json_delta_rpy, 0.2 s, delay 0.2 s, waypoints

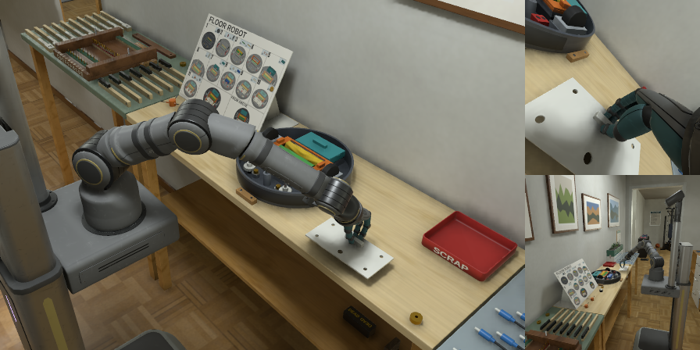R 469 -397 45, 1 0 -100, 100 1 1, 7, tips 12 30 105, 20 49 105, 6 49 105. Base. Camera -317 -985 922, 52 62 -59, 76 -65 1

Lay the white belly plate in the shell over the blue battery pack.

{"arm": {"position": {"x": 21.0, "y": 86.9, "z": 60.0}, "rotation": {"roll": 0.0, "pitch": 0.1, "yaw": 0.0}, "grip": 0.00, "thumb": {"thumb_x": 2.1, "thumb_y": 17.8, "thumb_z": -6.8}, "index": {"index_x": -1.8, "index_y": -9.4, "index_z": -3.7}, "middle": {"middle_x": -0.9, "middle_y": -8.6, "middle_z": -3.7}}, "base": {"forward": -0.3, "left": 0.8, "turn_left": 0.0}}
